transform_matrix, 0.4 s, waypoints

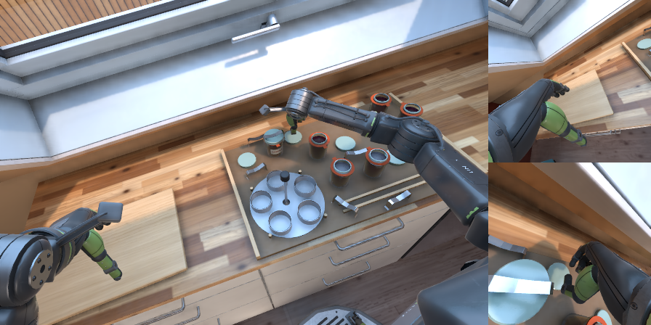R 677 -264 65, -1 -1 -100, 83 -56 0, 8, tips 17 31 106, 18 63 108, 6 43 74, -10 40 66, -21 39 59. L 463 337 306, 0 0 -100, -100 0 0, 96, tips 15 12 123, 21 -106 124, 4 -106 125, -13 -107 122, -28 -104 102. Base. Camera 149 156 720, 60 -23 -77, -53 -84 -16
right matrix: 0.565 0.825 -0.008 0.677 0.825 -0.565 -0.010 -0.264 -0.013 -0.001 -1.000 0.065; gripper: 0.008; thumb: 0.017 0.031 0.106; index: 0.018 0.063 0.108; middle: 0.006 0.043 0.074; ring: -0.010 0.040 0.066; little: -0.021 0.039 0.059
left matrix: 0.000 -1.000 -0.003 0.463 -1.000 0.000 -0.001 0.337 0.001 0.003 -1.000 0.306; gripper: 0.096; thumb: 0.015 0.012 0.123; index: 0.021 -0.106 0.124; middle: 0.004 -0.106 0.125; ring: -0.013 -0.107 0.122; little: -0.028 -0.104 0.102
base: 0.000 0.000 0.000

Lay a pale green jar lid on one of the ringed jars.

right matrix: 0.565 0.825 -0.008 0.677 0.825 -0.565 -0.010 -0.265 -0.013 -0.001 -1.000 0.065; gripper: 0.046; thumb: 0.017 0.003 0.124; index: 0.019 0.094 0.126; middle: 0.004 0.070 0.115; ring: -0.010 0.040 0.065
left matrix: 0.000 -1.000 -0.004 0.463 -1.000 0.000 0.000 0.337 0.000 0.004 -1.000 0.306
